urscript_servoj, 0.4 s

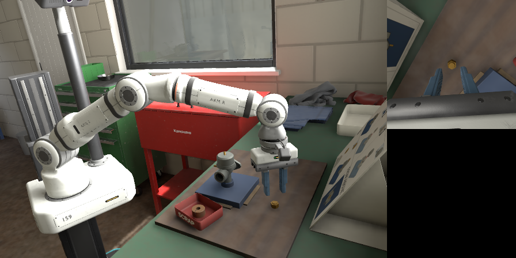R joints -37 57 49 -1 74 -116, 634 438 892, 1 -1 -100, -45 -89 0, 34. Torso joints 420. Base. Camera 1110 -85 1348, -80 49 -35, 56 82 -12
servoj([-0.6544, 0.9908, 0.8517, -0.0107, 1.2984, -2.0172])
rq_move(177)
set_torso([0.420])
set_base([0.000, 0.000, 0.0000])

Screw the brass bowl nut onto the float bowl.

servoj([-0.6554, 1.0037, 0.8621, -0.0108, 1.2748, -1.9643])
